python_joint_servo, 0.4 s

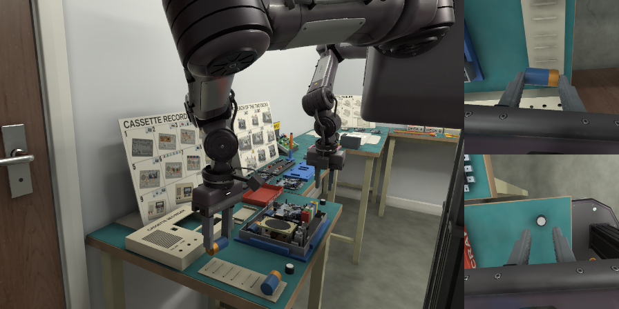R joints 96 43 -140 133 -61 -27 84, 250 -236 851, 0 -18 -98, -100 1 0, 30. L joints 75 59 -104 114 -68 -18 133, 369 242 851, 0 0 -100, 17 99 0, 47. Torso joints 789. Base. Camera 63 758 1183, 46 -86 -24, -88 -48 3
right.servo_j([1.669, 0.747, -2.444, 2.319, -1.070, -0.477, 1.467])
right.gripper.move(0.030)
left.servo_j([1.304, 1.034, -1.811, 1.993, -1.186, -0.319, 2.319])
left.gripper.move(0.047)
torso.move(0.789)
base.move(0.000, 0.000, 0.000)

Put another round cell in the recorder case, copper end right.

right.servo_j([1.667, 0.746, -2.444, 2.317, -1.068, -0.479, 1.466])
left.servo_j([1.401, 0.904, -1.843, 2.055, -1.252, -0.282, 1.800])
left.gripper.move(0.037)
torso.move(0.790)
